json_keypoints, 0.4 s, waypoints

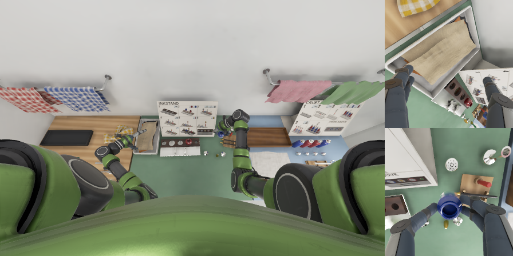R 488 -208 111, 0 -1 -100, 1 -100 1, 39, tips 0 -28 145, 12 28 147, -12 28 147. L 435 369 127, 47 -31 -83, 64 -53 56, 126, tips 0 75 145, 12 -74 147, -12 -74 147. Base. Head 0 63. Camera 96 0 959, 46 0 -89, 0 -100 0
{"right": {"points": [487.6, -206.9, 230.7, 487.4, -178.4, 110.4, 487.8, -237.8, 111.0], "thumb": [0.0, -28.4, 145.2], "index": [11.5, 28.2, 146.9], "middle": [-11.5, 27.9, 147.0]}, "left": {"points": [379.1, 406.5, 226.8, 481.5, 330.1, 168.4, 388.3, 407.3, 86.6], "thumb": [0.0, 75.4, 145.5], "index": [11.5, -74.3, 146.5], "middle": [-11.5, -74.2, 146.6]}, "base": [0.0, 0.0, 0.000], "head": [0.002, 1.093]}

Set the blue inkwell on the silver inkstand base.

{"right": {"points": [456.2, -40.7, 225.9, 455.8, -19.3, 105.7, 456.1, -63.7, 106.0], "thumb": [0.0, -21.7, 143.5], "index": [11.5, 22.1, 145.8], "middle": [-11.5, 21.8, 145.9]}, "left": {"points": [379.3, 406.9, 226.5, 481.7, 330.6, 168.1, 388.5, 407.8, 86.3], "thumb": [0.0, 75.2, 145.0], "index": [11.5, -73.5, 146.4], "middle": [-11.5, -74.1, 146.7]}, "base": [-0.2, -0.1, 0.000]}
